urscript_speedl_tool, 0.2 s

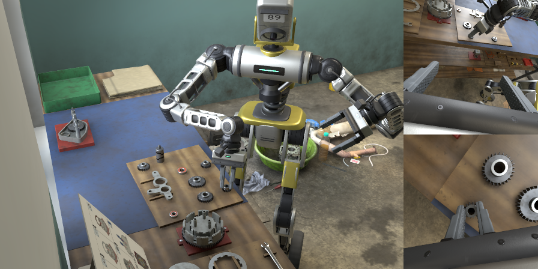R 71 978 1236, -10 94 -33, -96 0 27, 21. L 404 794 1244, -82 57 1, -10 -16 98, 110. Base. Camera 1864, -1 53 85, 100 2 0

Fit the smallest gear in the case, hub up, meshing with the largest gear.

speedl(in_tool([0.023, 0.014, -0.064, -0.01, 0.00, 0.02]), a=5) # right
rq_move(255) # right
speedl(in_tool([0.000, 0.000, 0.000, 0.00, 0.00, 0.00]), a=5) # left
rq_move(0) # left
set_base([0.000, 0.000, 0.00])
